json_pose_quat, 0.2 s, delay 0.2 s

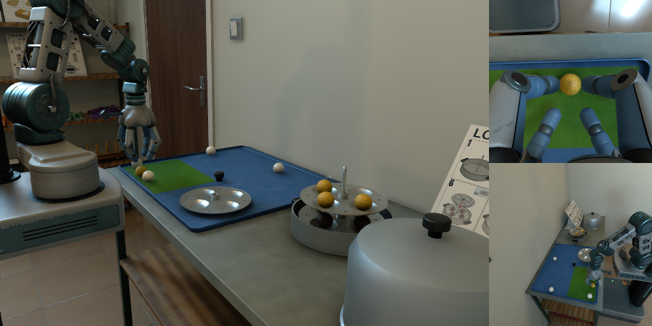R 329 293 898, 0 0 -100, 74 68 0, 43, tips 0 -31 158, 32 0 157, 0 31 158, -32 0 158. Base. Camera -79 -905 1243, 54 79 -29, 83 -56 1
{"arm": {"position": [0.329, 0.293, 0.898], "rotation": [0.001, 0.401, 0.916, 0.001], "gripper": 0.043, "thumb": [0.000, -0.031, 0.158], "index": [0.032, 0.000, 0.157], "middle": [0.000, 0.031, 0.158], "ring": [-0.032, 0.000, 0.158]}, "base": [0.000, 0.000, 0.000]}

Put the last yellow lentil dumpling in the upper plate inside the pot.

{"arm": {"position": [0.330, 0.292, 0.886], "rotation": [-0.001, 0.405, 0.914, -0.002], "index": [0.031, 0.000, 0.157]}}
